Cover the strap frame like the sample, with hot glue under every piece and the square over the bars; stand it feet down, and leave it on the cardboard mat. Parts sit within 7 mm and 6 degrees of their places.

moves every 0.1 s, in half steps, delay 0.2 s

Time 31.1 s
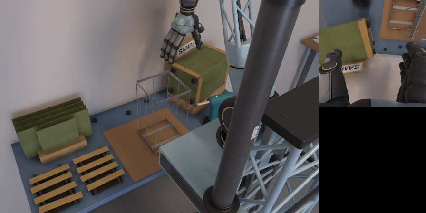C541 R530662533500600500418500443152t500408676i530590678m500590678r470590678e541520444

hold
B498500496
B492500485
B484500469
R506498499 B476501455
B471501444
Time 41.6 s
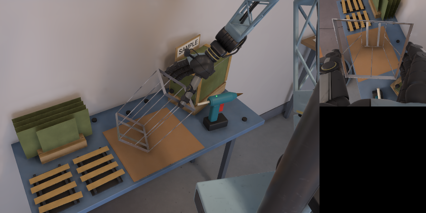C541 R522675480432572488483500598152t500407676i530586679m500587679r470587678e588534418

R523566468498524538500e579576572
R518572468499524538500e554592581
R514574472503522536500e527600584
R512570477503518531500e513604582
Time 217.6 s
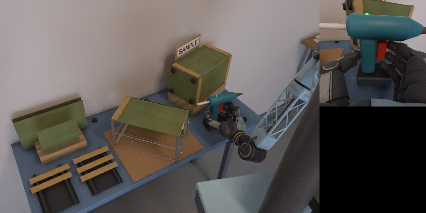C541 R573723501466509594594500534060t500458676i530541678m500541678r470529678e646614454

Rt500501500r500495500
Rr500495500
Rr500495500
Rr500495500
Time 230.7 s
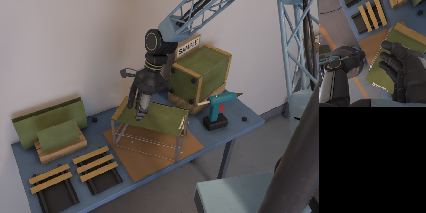C541 R482679449475596487487510599038t500468676i530529678m500529678r470530678e572531412

R423564465505482482500e408560530
R432566465506482484500e400556512
R430578461508480483500e388560500
R430590457508480483500e381568494
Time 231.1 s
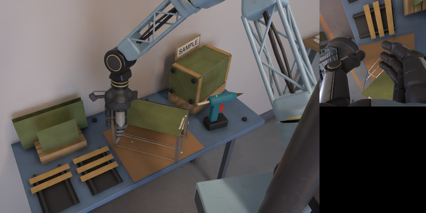C541 R463694441492599488474510596038t500468676i530529678m500529678r470530678e552545423

R438598456509480487500e389570488
R450598457510478493500e404564482
R465588461512478501500e427548480
R480574470511476510500e452526480
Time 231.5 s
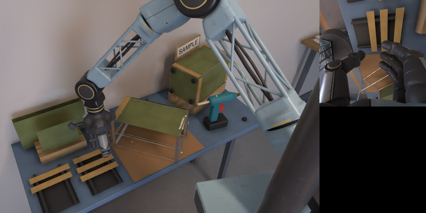C541 R449714432505600493460509591038t500468676i530529678m500529678r470530678e528560422

R494550481510482513500e473508484
R500522491e491500491
R503504501502498504500e501496497
R503498501
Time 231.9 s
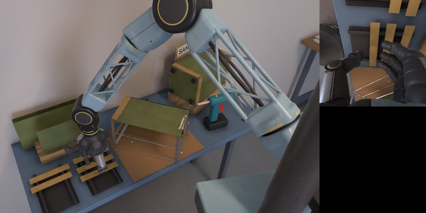C541 R445728426500600501447500585038t500468676i530529678m500529678r470530678e516568418

hold
hold
R505524496
R507546490
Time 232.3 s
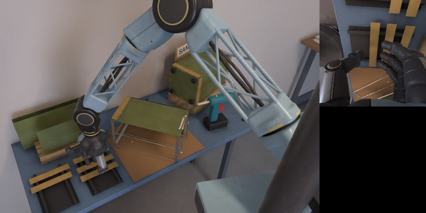C541 R445728426500600501447499585038t500468676i530529678m500529678r470530678e516567418

R505546491
R503530497500502500500t500501500i500499500m500499500r500499500
R504520498t500503500
R503516497t500501500
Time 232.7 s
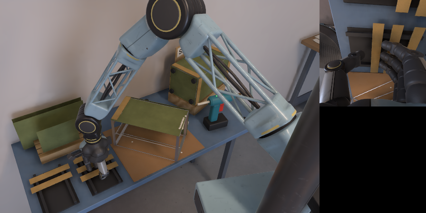C541 R446736425500600501447500585038t500468676i530529678m500529678r470530678e513571418

R503512497t500504500
Rt500505500i500501500m500501500r500501500
hold
Rt500505501m500501501
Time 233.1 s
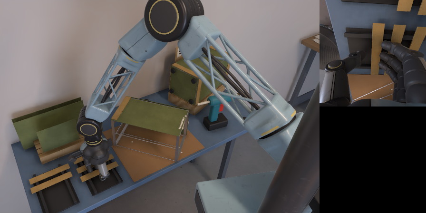C541 R446737425499600501448499585033t500472676i530528677m500528677r470529678e511572418

R503510497t500505500i500501501m500502501
Rt500505500i500501501r500501501
Rt500506500
Rt500505500
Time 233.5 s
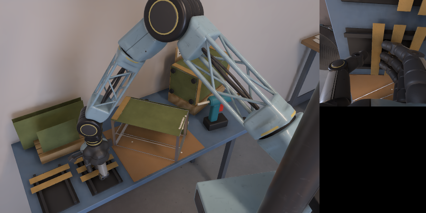C541 R446738425499600501448498585029t500477676i530530677m500529677r470530677e511572418

Rt500505500
R501494502t500505500
R500476500t500505500
R502458499503498501500t500501500i500499500m500499500r500498500
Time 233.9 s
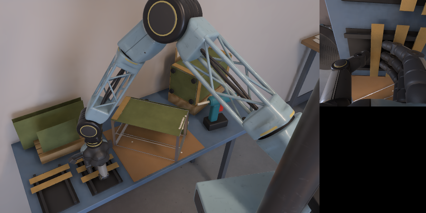C541 R446739424500600501447499585025t500482676i530531678m500531678r470531678e511574418

R509442500520492500500t500503498i500497499m500497499r500496499e508442455
R518436501536486501500t500506497i500495499m500495499r500495499e495424417
R531424501543480498500t500507497e501416405
R553406507542476492500t500507497i500495499r500495499e516410405
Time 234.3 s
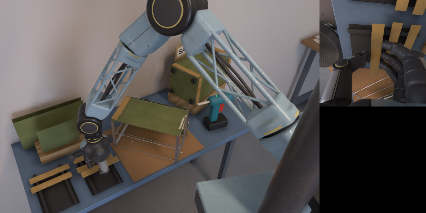C541 R447729425499600510444491583023t500484676i530530678m500530678r470530678e513567414

R573388515537472485500e541406416
R584376517525472478500
R591376522514474472500
R597386531501476469500
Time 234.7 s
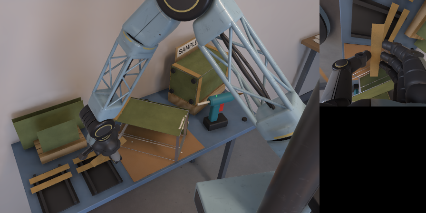C541 R460708427500593537429474565022t500484675i530529678m500530678r470530678e517547395

R598398537492478468500
R596424542486482473500
R592452548482484480500
R589468552479484483500
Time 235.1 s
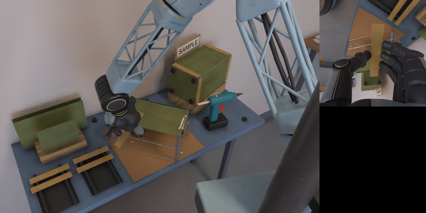C541 R483683435513592537414492550022t500484675i530529678m500530678r470530678e543529390

R590486558478486490500e563486522
R592508564477488497500e546492519
R591522566477488502500e531500519
R584532565477488508500e525504526
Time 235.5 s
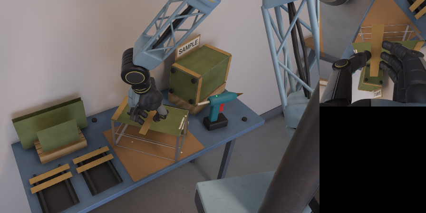C541 R502680447516596523408506540022t500484675i530529678m500530678r470530678e556526395

R576542560481490515500e527510536
R563544553485492520500e533514544
R545536537488494523500e541514543
R529528524491494524500e547512540
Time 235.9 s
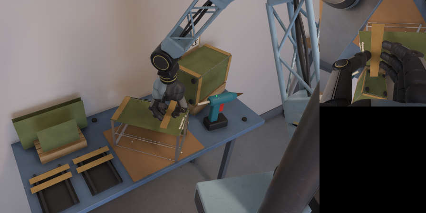C541 R517688459507599511406503533022t500484675i530529678m500530678r470530678e560527400

R523526518493494523500e555514543
R518520516495496518500e550514539
R510510508498498510500e531508521
Re511502506
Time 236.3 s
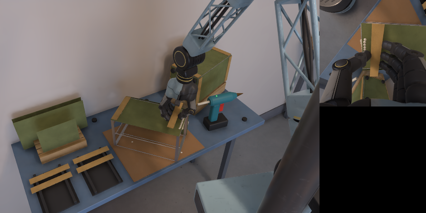C541 R523694464491599504405490529022t500484675i530529678m500530678r470530678e570530409

hold
hold
R522518495
R537534490
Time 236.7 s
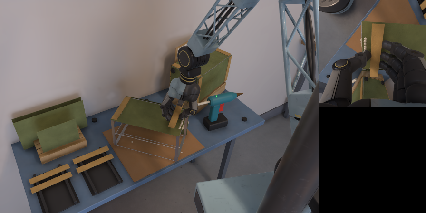C541 R523695465488599504405487529022t500484675i530529678m500530678r470530678e574531412

R529530491
R512516497t500505498i500497499r500497499
Rt500502500i500499500m500499500r500499500
Rt500499500i500501500m500501500r500501500
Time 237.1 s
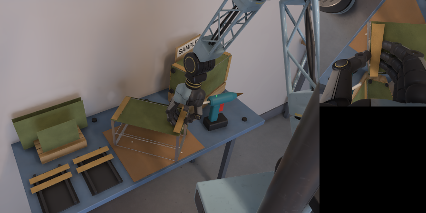C541 R529700463488599504405487529022t500484675i530529678m500530678r470530678e575532415

hold
Rt500499500i500501500m500501500r500501500
Ri500501500m500501500r500501500
Rt500497500i500503500m500503500r500503500
Rt500492500i500505500m500505500r500505500
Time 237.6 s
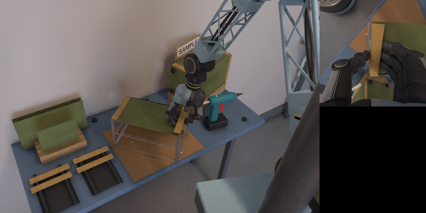C541 R529700463488599504405488529025t500483676i530531678m500531678r470531678e575532415

Rt500489500i500504500r500504500
Rt500489500i500501500m500502500r500501500
Ri500499500m500499500r500499500
Ri500498500m500498500r500497500
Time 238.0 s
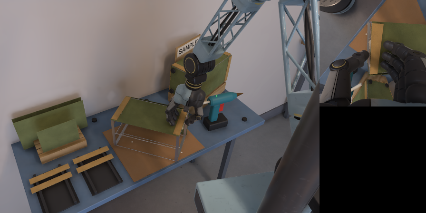C541 R529700463488599504405488529035t500477676i530535678m500535678r470535679e575532415

Ri500497500m500497500
Ri500497500m500497500r500497500
Ri500497500m500497500r500497500
R500496500t500499500m500499500
R500478500i500498500m500498500
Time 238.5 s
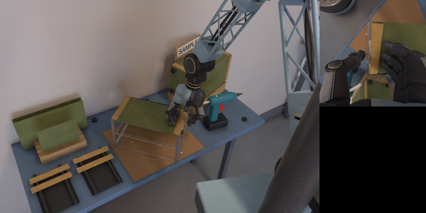C541 R529700463488599504405488529039t500469676i530532678m500532678r470532678e575532415

R497458499501498497500t500502500i500498500r500498500
R489444494503478483500t500505500i500495500m500495500r500495500e486476458
R475440489507458466500i500495500m500495500r500494500e468480458
R461444482512450457500t500505500i500495500m500495500r500494500e457486462
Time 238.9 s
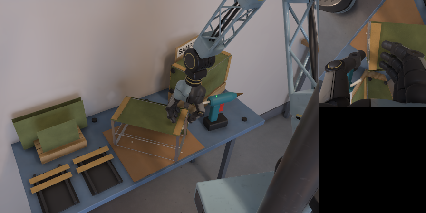C541 R528694463490599504404489526038t500470676i530530678m500530678r470530678e576530411

R455452472514448454500i500496500m500495500e455492472
R448464462519448454500t500503499i500498500m500499500r500498499e450504487
R441480457522448453500t500501500r500499500e444516503
R436500450524446452500i500499500m500498500e433534526
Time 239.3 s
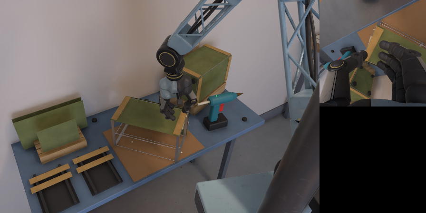C541 R519682457520596517404523486026t500475676i530524678m500524678r470523678e566527403

R432516447525446454500m500498500e421552544
R437530452524452461500e411564551
R443542458522460466500e396568538
R447550460521464469500e383572518
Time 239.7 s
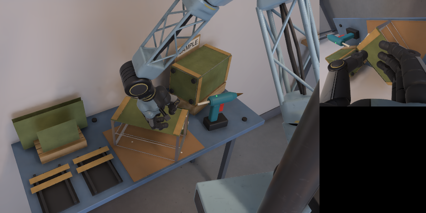C541 R507684447538581544427556460024t500475676i530523678m500523678r470523678e551536410

R444560464521464469500e375580506
R444570468521464469500e368594500
R445576475522464470500e370602493
R446582483521466473500
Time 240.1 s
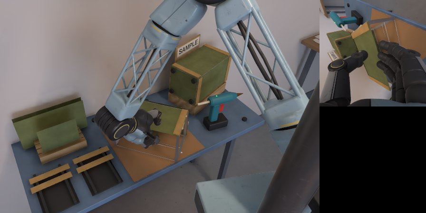C541 R495696440541563566455576454024t500475676i530523678m500523678r470523678e525553413

R449584490520468476500
R456582500519470478500
R467572510519470483500
R482550513515478489500
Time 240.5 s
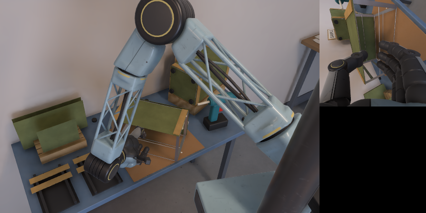C541 R485711438535547581478588458024t500475676i530523678m500523678r470523678e506571410

R494522507
Re500508504
R503500501500498500500
hold
